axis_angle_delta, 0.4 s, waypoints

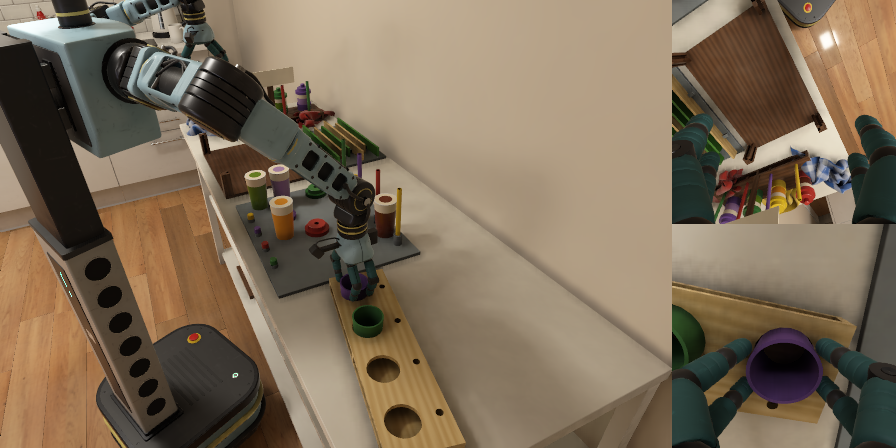R 237 -565 61, 0 0 -100, 38 93 0, 51, tips 19 -34 130, 19 34 131, -19 35 131, -19 -34 131. L 443 198 347, 4 3 -100, -62 78 0, 112, tips 19 66 131, 19 -66 131, -19 -66 131, -19 66 131. Base. Camera -314 -1065 707, 59 59 -55, 68 -73 -5

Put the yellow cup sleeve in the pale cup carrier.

right position: 0.1 0.1 2.3; gripper: 5.9; thumb: -0.1 -0.4 0.1; index: 0.0 0.4 0.0; middle: 0.0 0.3 0.0; ring: 0.0 -0.4 0.0
left position: 0.0 0.0 0.0
base: 0.0 0.0 0.0
